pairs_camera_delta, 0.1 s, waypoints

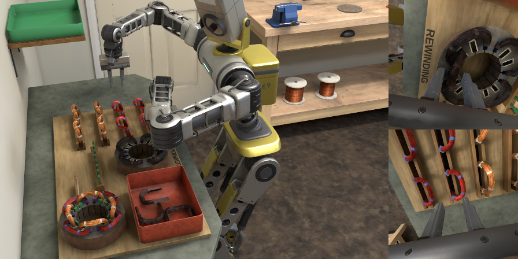R -308 -185 1865, 1 84 55, -96 16 -22, 32. L -122 33 1646, -9 85 51, -96 6 -28, 32. Base. Camera 1028, -1 -84 -54

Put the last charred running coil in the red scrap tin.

R: position x=+0 y=+0 z=+1 | L: position x=-1 y=+10 z=+6 rotation rx=+0.0 ry=+0.0 rz=+0.1 | base forward=+0 left=+0 turn_left=+0.0
